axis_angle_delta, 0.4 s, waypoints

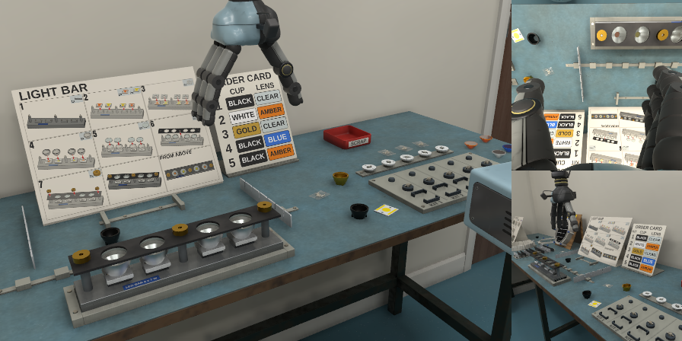R 551 398 1071, 0 -1 -100, -9 100 -1, 152, tips 0 -92 176, 30 90 178, 0 90 178, -30 90 178. Base. Camera -289 663 1308, 88 -28 -39, -32 -95 -4

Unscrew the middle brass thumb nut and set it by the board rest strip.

position: -2.3 14.8 0.8; rotation: 0.34 0.01 0.94 2.1; thumb: 0.0 0.0 0.0
base: 0.0 0.0 0.0
